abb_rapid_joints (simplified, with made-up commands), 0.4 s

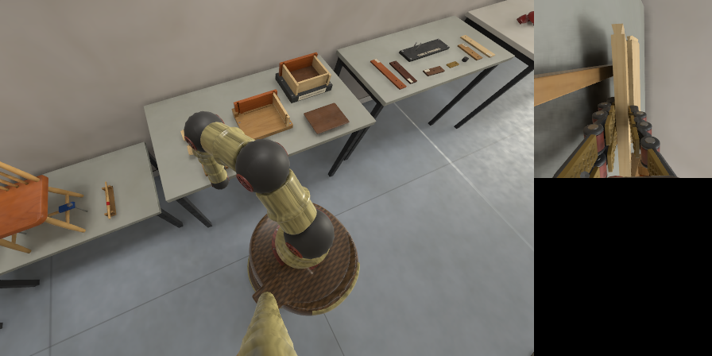R joints -7 45 53 79 24 -70 -91, 726 -15 45, 92 -26 -29, 28 -9 96, 14. Torso joints 320. Base. Camera 26 152 990, 33 -28 -90, -64 -77 0
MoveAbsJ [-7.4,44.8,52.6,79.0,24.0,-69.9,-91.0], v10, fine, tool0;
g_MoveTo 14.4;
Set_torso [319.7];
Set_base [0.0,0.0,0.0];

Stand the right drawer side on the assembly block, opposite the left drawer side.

MoveAbsJ [-6.7,41.4,52.6,81.8,23.0,-67.3,-89.9], v40, fine, tool0;
g_MoveTo 0.0;
Set_base [-0.1,0.1,0.0];
